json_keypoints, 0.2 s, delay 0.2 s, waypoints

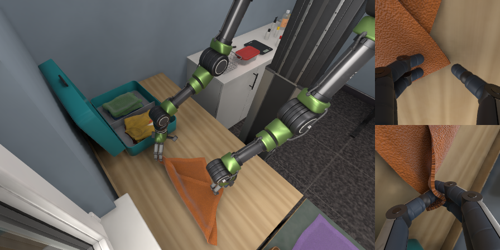R 592 -155 77, 45 46 -77, 55 54 64, 0, tips 0 -5 144, 12 1 147, -12 2 146. L 431 138 37, 6 -1 -100, -98 16 -6, 41, tips 0 30 145, 12 -28 147, -12 -28 147. Base. Camera 805 310 942, -41 -49 -77, -79 61 3
{"right": {"points": [538.6, -209.9, 168.9, 586.9, -160.5, 70.2, 597.8, -149.7, 83.0], "thumb": [0.0, -5.1, 144.2], "index": [11.5, 0.8, 146.6], "middle": [-11.5, 2.4, 146.4]}, "left": {"points": [424.6, 138.1, 156.4, 401.5, 142.5, 34.9, 461.3, 132.5, 38.3], "thumb": [0.0, 29.6, 145.4], "index": [11.5, -28.2, 147.0], "middle": [-11.5, -28.3, 146.8]}, "base": [0.0, 0.0, 0.000]}

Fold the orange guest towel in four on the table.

{"right": {"points": [539.0, -209.4, 169.0, 587.2, -160.2, 70.2, 598.1, -149.4, 83.0], "thumb": [0.0, 26.0, 122.8], "index": [11.5, -24.9, 129.4], "middle": [-11.5, -24.4, 129.8]}, "left": {"points": [420.4, 139.4, 141.0, 396.7, 143.1, 19.5, 457.5, 134.7, 22.9], "thumb": [0.0, 30.2, 145.3], "index": [11.5, -28.8, 147.0], "middle": [-11.5, -29.0, 146.8]}, "base": [0.1, -0.8, 0.000]}
